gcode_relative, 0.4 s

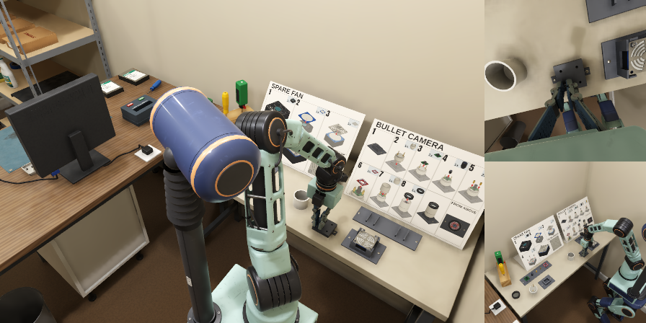R 415 45 32, 1 0 -100, -6 -100 0, 8. Base. Camera -381 -215 1008, 61 44 -66, 58 -82 -1

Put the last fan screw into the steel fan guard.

G91 G1 X0.2 Y-0.2 Z11.9 A0.0 B0.0 C0.0 S5.6
